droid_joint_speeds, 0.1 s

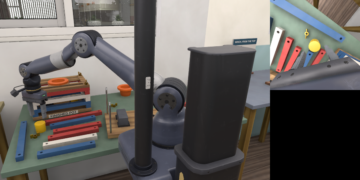R joints -50 67 40 0 73 91, 469 487 92, 0 0 -100, 66 75 0, 67. Torso joints 499. Base. Camera -545 362 549, 88 -33 -34, -35 -94 0

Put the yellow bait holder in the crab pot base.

[0.00, 0.09, 0.05, 0.00, -0.14, 0.00, 0.39, 0.000, 0.000, 0.000, 0.00]
